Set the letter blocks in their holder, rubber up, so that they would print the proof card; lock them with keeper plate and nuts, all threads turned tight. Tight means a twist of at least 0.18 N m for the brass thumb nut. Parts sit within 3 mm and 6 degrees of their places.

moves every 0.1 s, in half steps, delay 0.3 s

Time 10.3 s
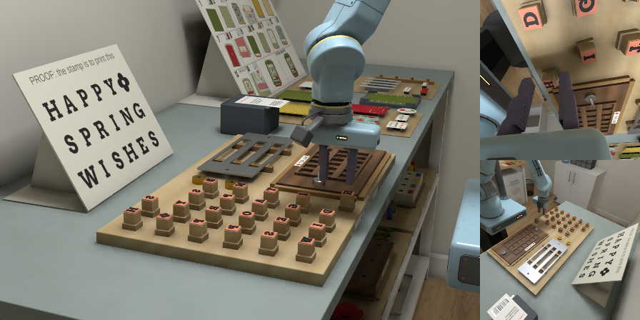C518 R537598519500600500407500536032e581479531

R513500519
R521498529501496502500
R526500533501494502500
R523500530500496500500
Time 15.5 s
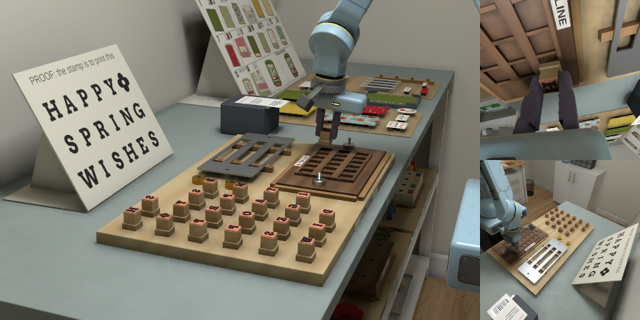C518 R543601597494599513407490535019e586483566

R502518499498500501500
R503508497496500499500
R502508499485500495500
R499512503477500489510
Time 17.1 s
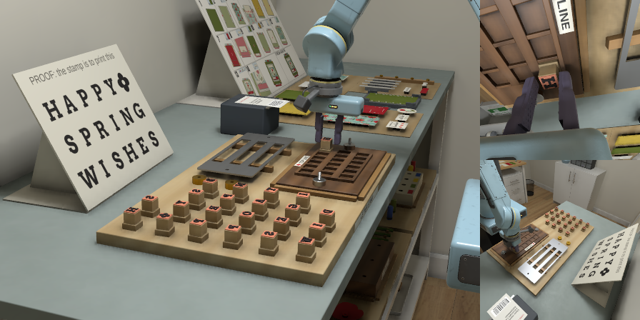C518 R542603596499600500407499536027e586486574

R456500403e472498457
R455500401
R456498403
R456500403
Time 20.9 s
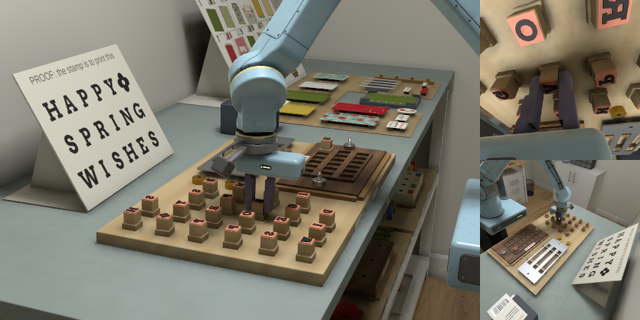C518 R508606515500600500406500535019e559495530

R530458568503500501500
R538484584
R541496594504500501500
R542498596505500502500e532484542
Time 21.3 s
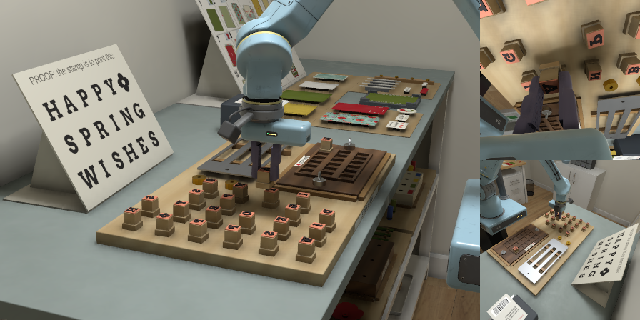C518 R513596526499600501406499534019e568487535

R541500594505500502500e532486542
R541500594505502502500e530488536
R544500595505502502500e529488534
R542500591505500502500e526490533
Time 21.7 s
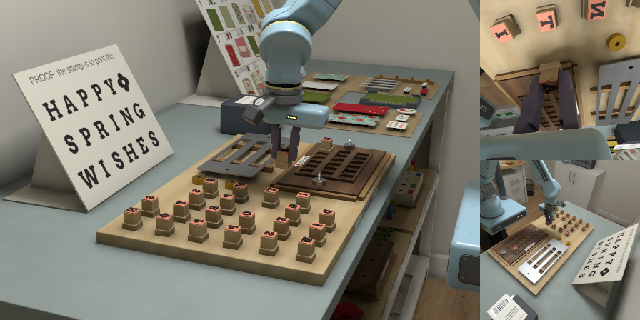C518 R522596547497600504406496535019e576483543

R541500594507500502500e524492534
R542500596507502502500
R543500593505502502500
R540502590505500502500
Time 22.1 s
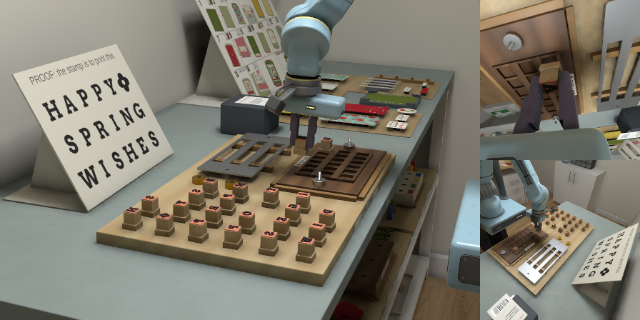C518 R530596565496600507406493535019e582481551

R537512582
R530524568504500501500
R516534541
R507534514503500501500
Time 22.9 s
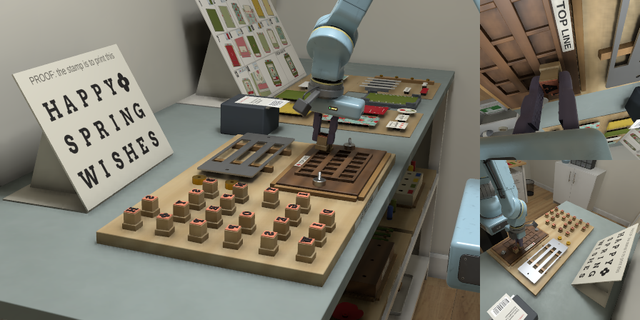C518 R541603590493599513407489535019e583484563

R499506498
R499512498499502498500
R501512497
R503506497495500498500
R502508499485500495500
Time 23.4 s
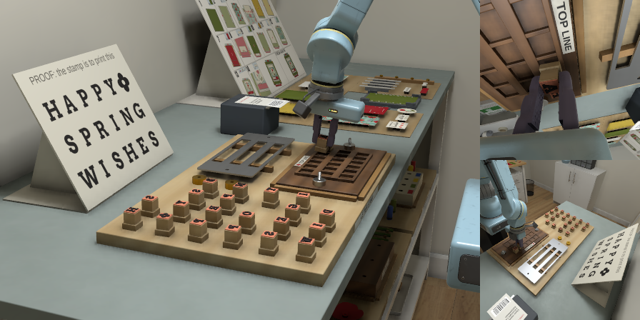C518 R541605590494599512407490535019e581484563

R499512503475500490510
R499510503482500491508
hold
hold
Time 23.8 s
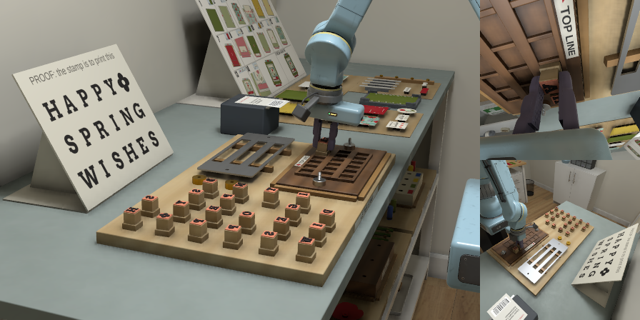C518 R541606590497600505407496536019e582487570

hold
hold
hold
hold
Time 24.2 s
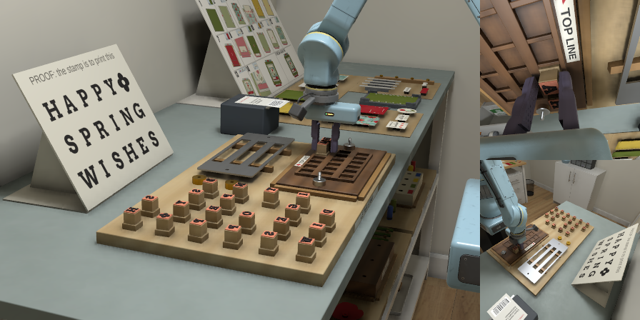C518 R541607590500600500407500536027e582488572

R498492501
R496484499
R490476489
R480470473498500501505e511488483
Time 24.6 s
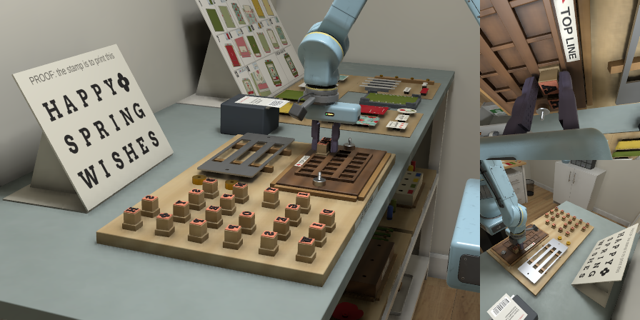C518 R541607590500600500407500536027e582487572

R465478449500498500500e495492474
R452492428
R441500417500496500500
R443500416
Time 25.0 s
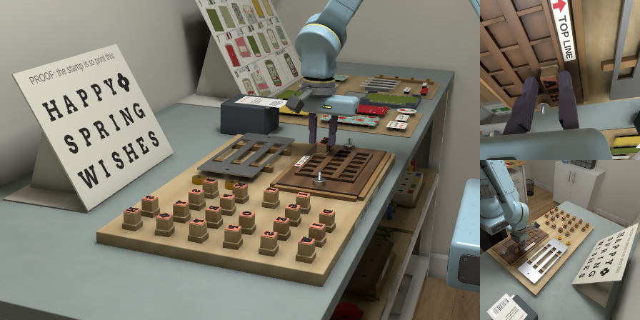C518 R537601586500600499407500536030e583485568

R443500416500496500500
R443500414500496500500
R443500416500496500500
R444500418500496500500
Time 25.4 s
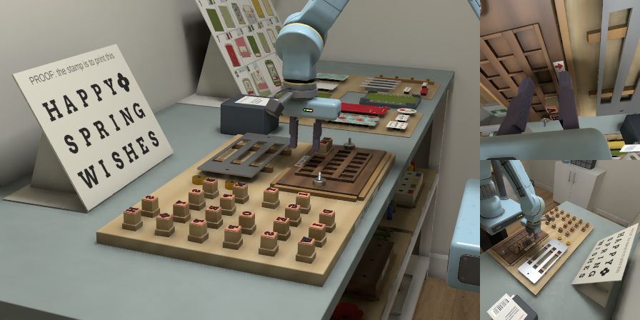C518 R526601568500600500406500534032e575487558

R444500418500496500500e467518465
R444500418500496500500
R443500416
R443500416501496502500
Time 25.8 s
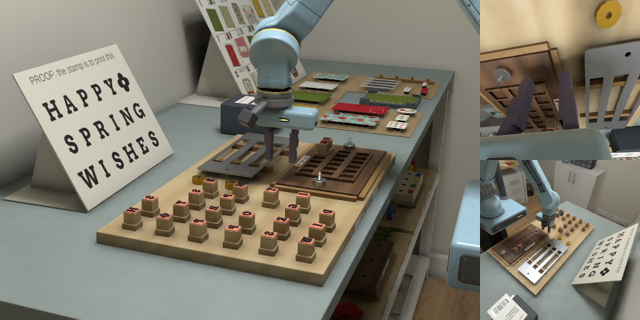C518 R512601547501600500405500530032e567490549

R447502421
R452504430500498500500
R462510445
R475516464498498501500
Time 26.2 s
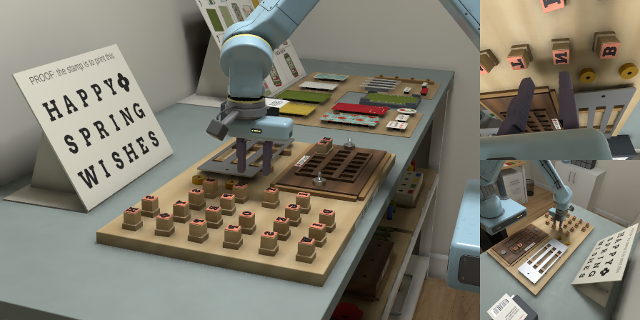C518 R500601529500600500404500528032e559495539

R488512483
R496504495
hold
hold
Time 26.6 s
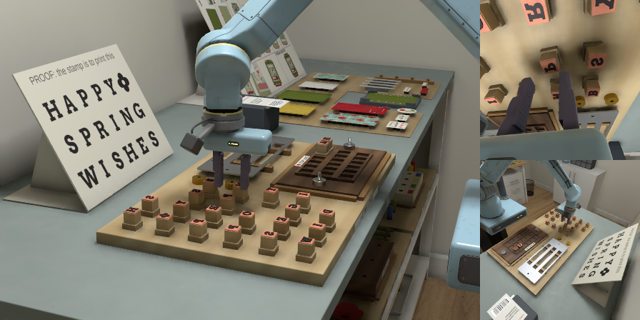C518 R493604520500600500404500527032e554500534

R502518499
R504534499501500502496
R504532499
R504518499
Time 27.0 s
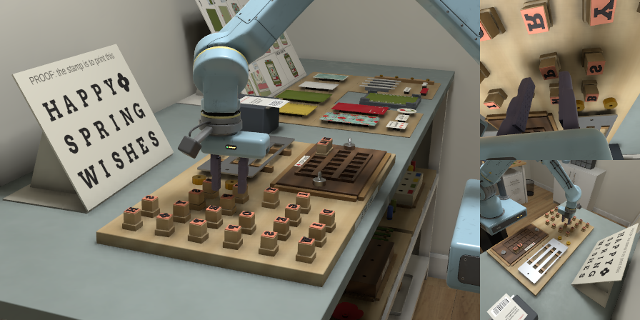C518 R494604520500600500404500527032e554500534

R504508499
hold
hold
R501500502500500500488
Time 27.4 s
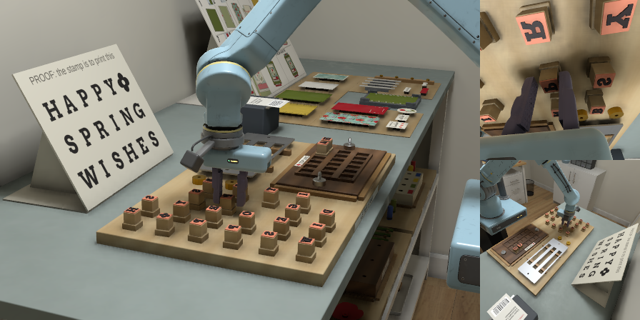C518 R495610520499600500404499527028e552502533

hold
hold
hold
hold
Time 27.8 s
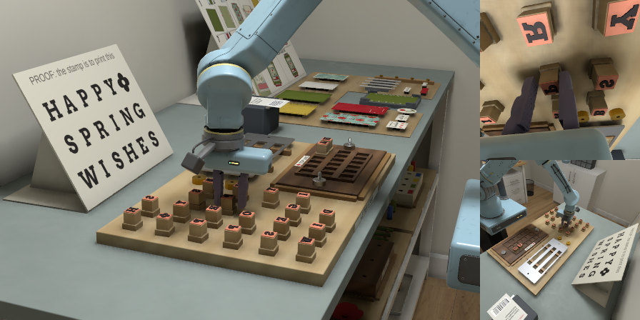C518 R495610520499600500404499527020e552502533

R500500500500500500496
hold
hold
R500476500e510490509
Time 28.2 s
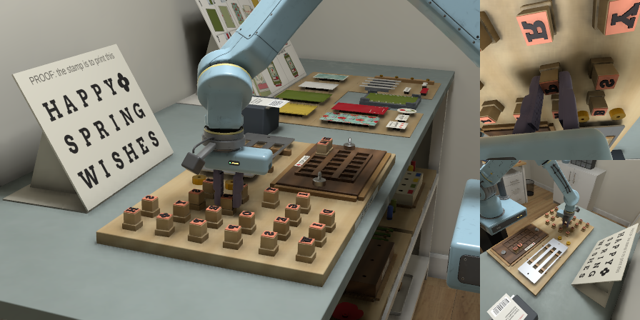C518 R495610520499600500404499527019e552502533

R501450504
R514434521
R532438542500502500500
R549460568
R559484583503502501500
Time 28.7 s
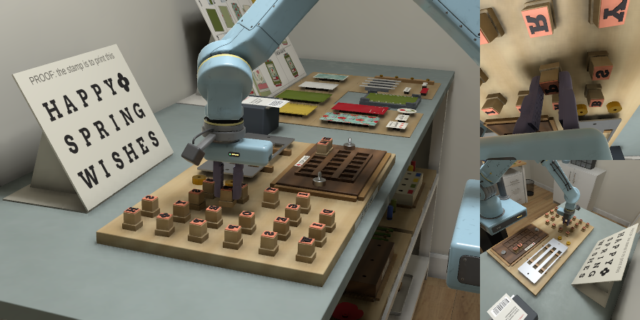C518 R496601522499600500404499527019e557497536

R561498591505504502500
R563500590507504502500
R563500590505504502500
R561500589505504502500e540478537
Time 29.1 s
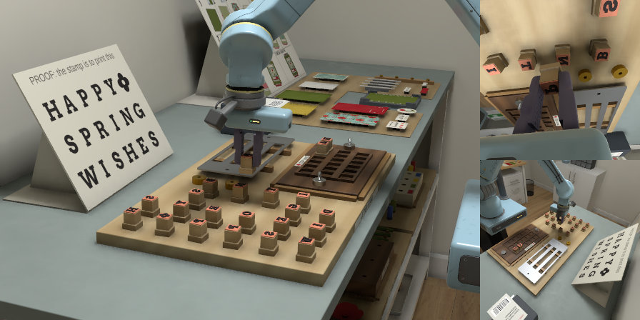C518 R506596536498600501404498529019e568488543

R563500590507504502500e538480537
R563500590507504502500e539482533
R563500590505504502500e538486529
R560502587504504501500e535490528
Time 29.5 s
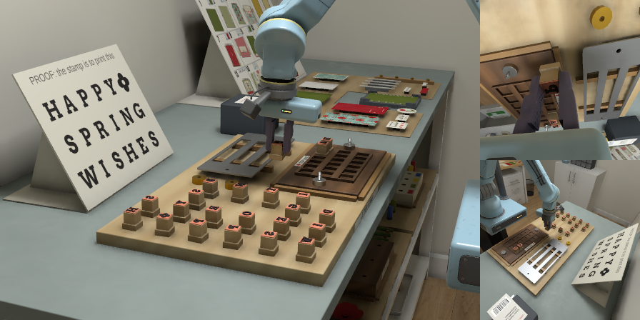C518 R521596559496600506405494531019e577483550

R555512578504504501500e523496530
R546522565505504502500
R529532541
R510536518503502501500
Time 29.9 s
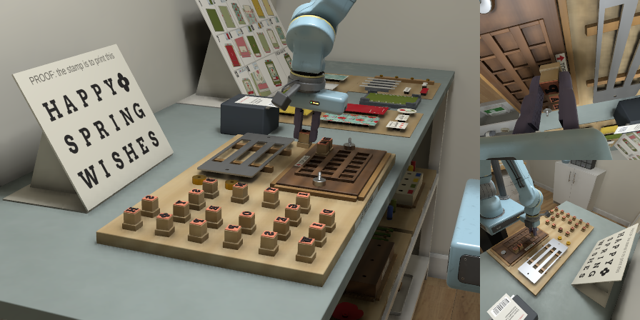C518 R533596576495599510406492534019e584481557

R501526504
hold
hold
hold
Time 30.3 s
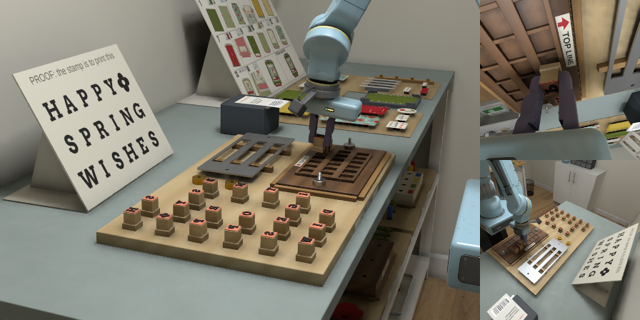C518 R538604583493599512407490535019e581483560

R500506500502500499500
R501512497
R501510496
R503506497497500497500
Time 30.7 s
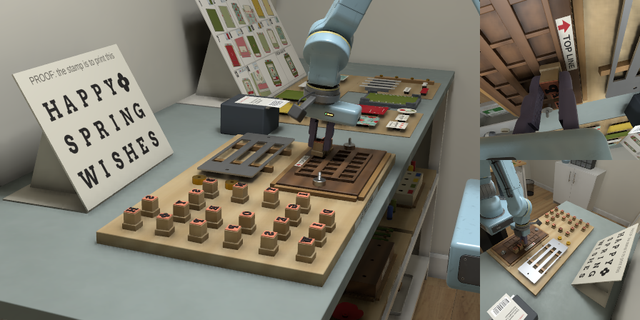C518 R538604583494599513407489535019e581484560

R502508499485500493500
R501512502475500490510
R501510504483500493508
hold
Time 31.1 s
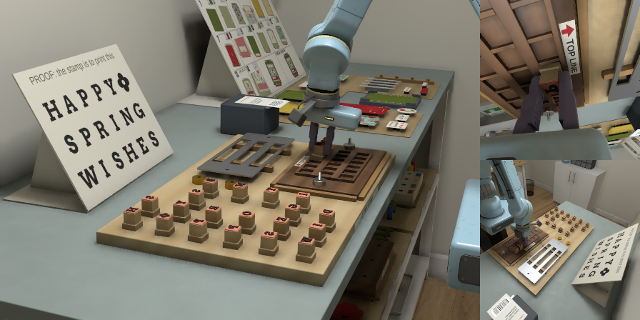C518 R538606583496600508407494535019e580485563

R499500498
hold
hold
hold
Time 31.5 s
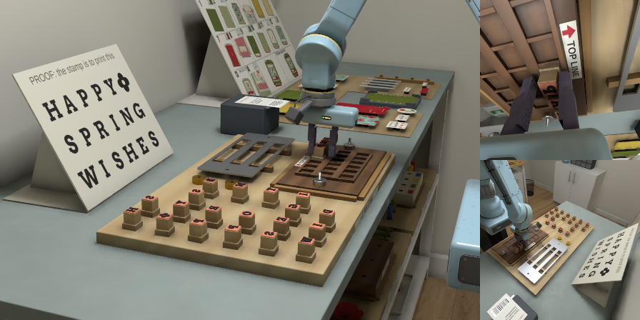C518 R538607583499600501407499536029e581487568

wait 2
R498492501
R496484499
R491474486
R484470467
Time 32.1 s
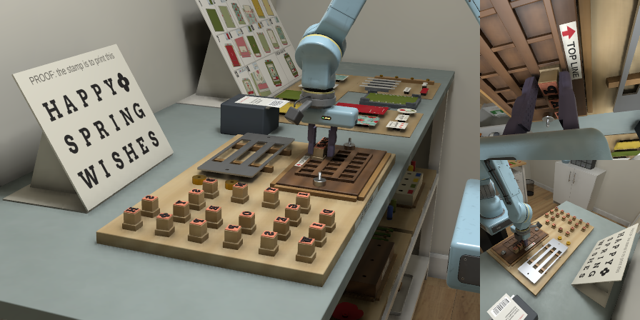C518 R538607583499600501407499536027e581487568

R472478438
R461492412498498501505
R457500401e472502457
R457500401e470506456
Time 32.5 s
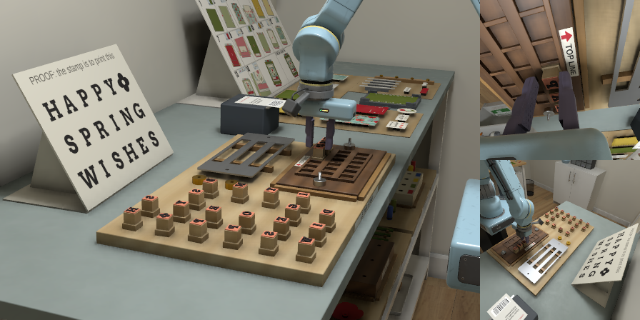C518 R535601576499600501407499536027e581484562

R455500401500498500500e468508452
R454500398e467510448
R456500399500498500500e467512448
R456500399e467514448
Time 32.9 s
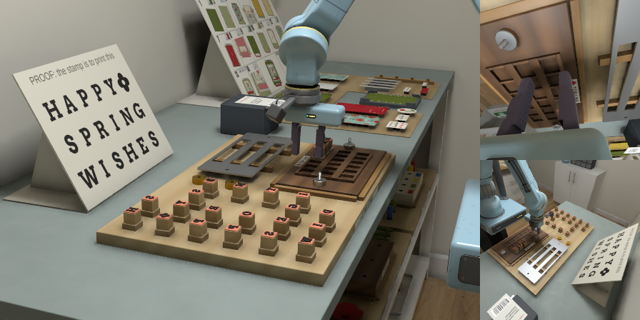C518 R526601557499600500406499535032e575485552

R455500401500498500500e468516450
R455500401
R456500399500498500500
R457500401
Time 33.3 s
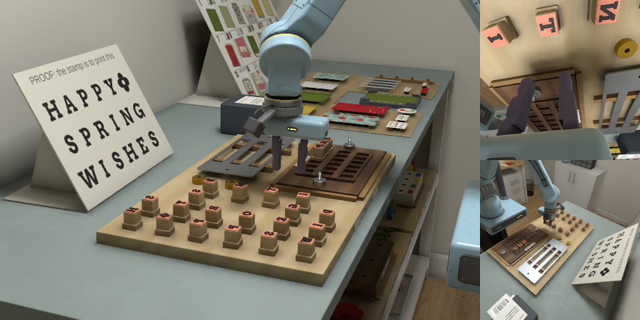C518 R515601532500600501406499533032e568488540

R455500401498498501500
R455502401
R458502404500498500500
R463504413e472534457
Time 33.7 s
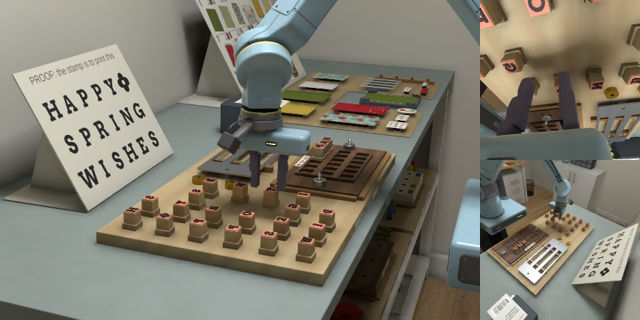C518 R507601512500600501405500533032e561493528

R471510436
R481518458
R490512478
R495504493
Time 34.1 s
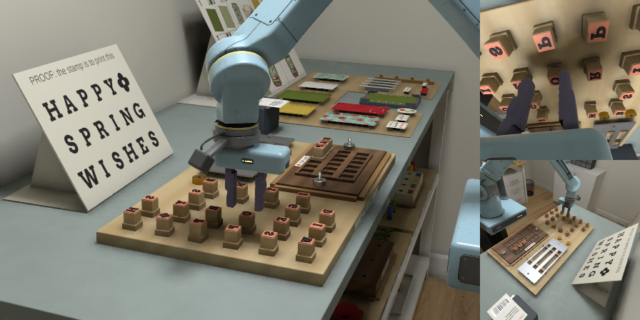C518 R498602492500600500405500532032e555500518

hold
hold
R503518501498498501500
R503532501498498501496
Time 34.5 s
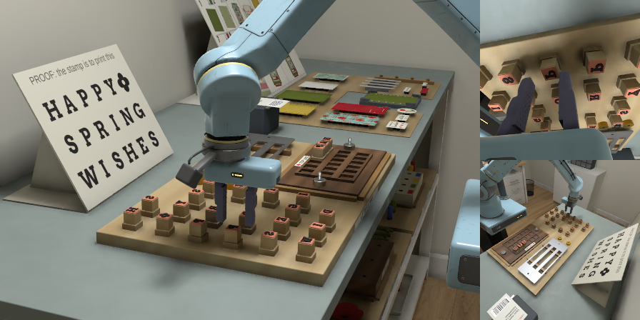C518 R497604488500600500405500532032e554502516

R503530501
R504518499
R504508499
hold
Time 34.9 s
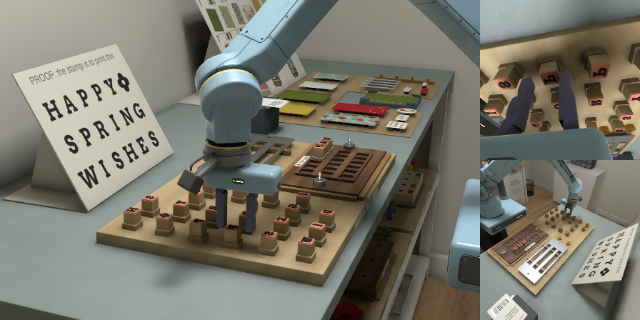C518 R497609488500600500405500531028e552504516

hold
R500500500500500500488
hold
hold
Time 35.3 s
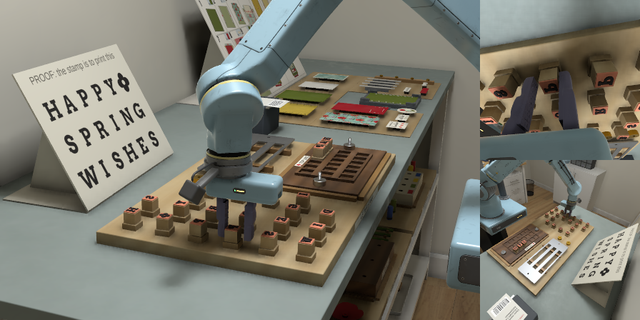C518 R497610488500600500405500531028e552504516

hold
hold
R500500500500500500496
hold
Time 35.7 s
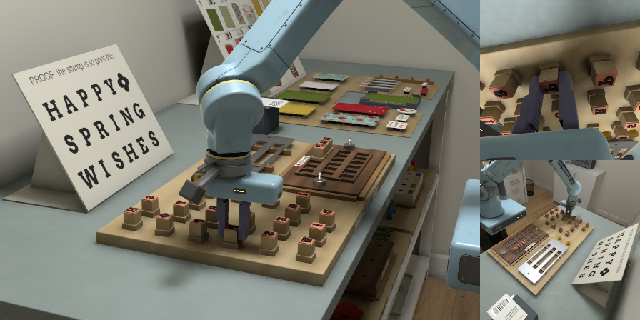C518 R497610488500600500405500531019e552504516

hold
R500476500
R501452504
R510436522
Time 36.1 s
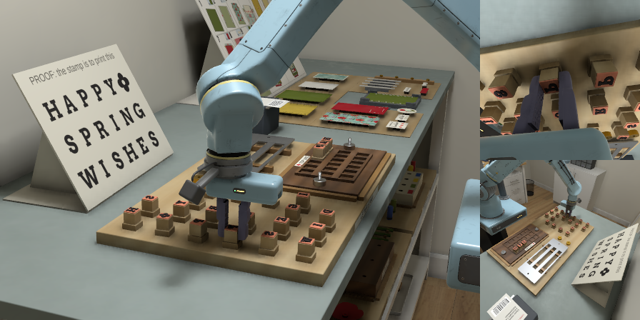C518 R497610488500600500405500531019e552504516

R520440544
R531460570
R539484588502500499500
R542498596504502501500e532468548
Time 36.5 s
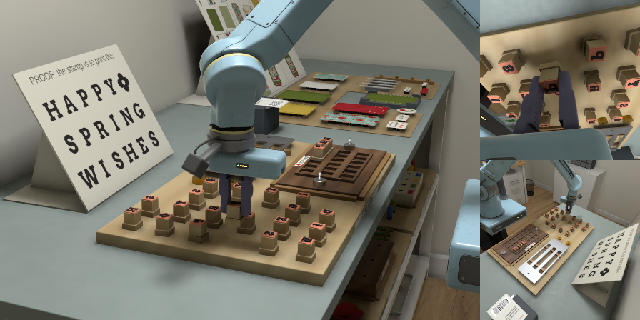C518 R499598493499600499405500531019e559496520

R544500595505502502500
R544500597505502502500
R542500596504502501500
R542500596504502501500
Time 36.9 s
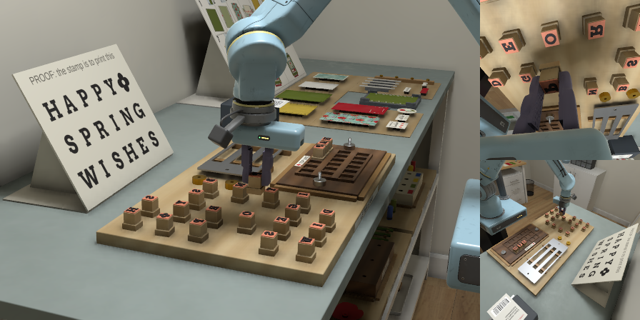C518 R508596513498600502405498531019e566489530

R542500596505502502500
R544498595505502502500
R542500597505502502500
R542500596505502502500e529488541
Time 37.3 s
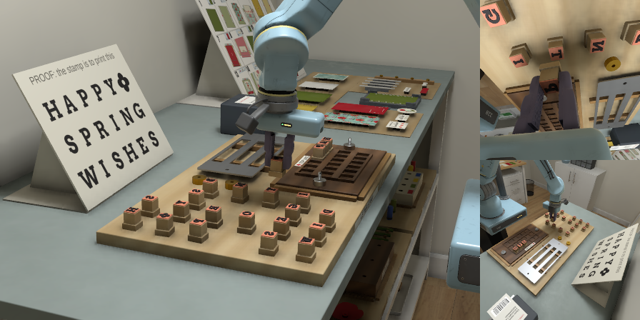C518 R518596535497600505406495533019e573484538

R542500596504502501500
R542500597504502501500
R541502594505502502500
R537510582505502502500
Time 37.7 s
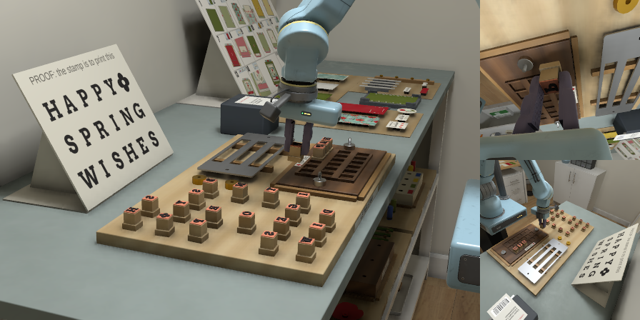C518 R528596559495599509406492534019e580481547

R530522568504502501500
R519534542504502501500
R508538518
R501524504
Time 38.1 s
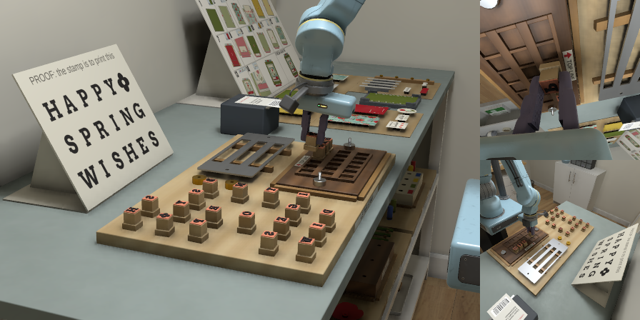C518 R535598574494599512407490535019e583481554

hold
hold
hold
R500506500
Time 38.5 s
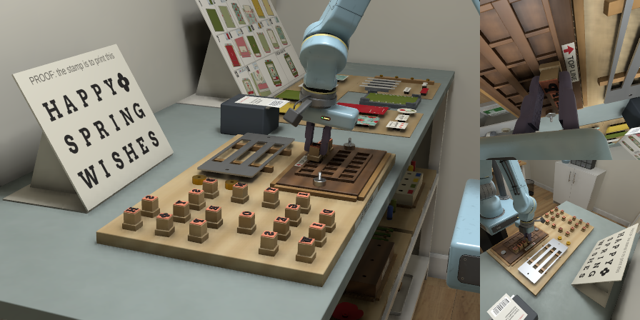C518 R536604577494599513407489535019e579483555

R500510500
R501510497
R502506495495500498500
R502508499485500493500
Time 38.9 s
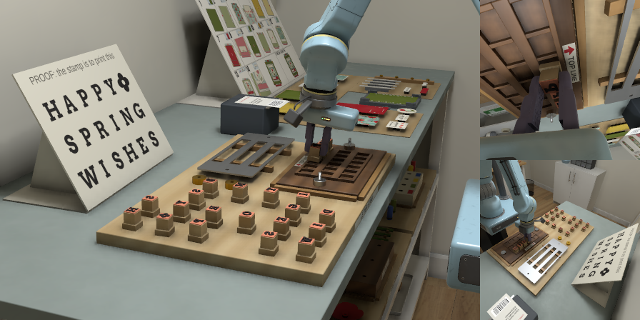C518 R536605577493599513407489535019e578484555

R499512504477500489510
R501510502483500493508
R500504500493500498500
hold
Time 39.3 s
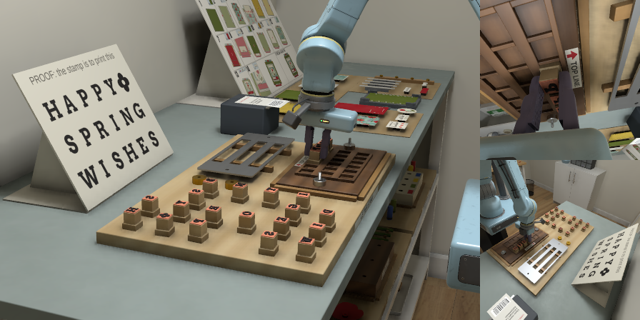C518 R536607577499600502407498536023e578486563

hold
hold
R498492501
R496484499
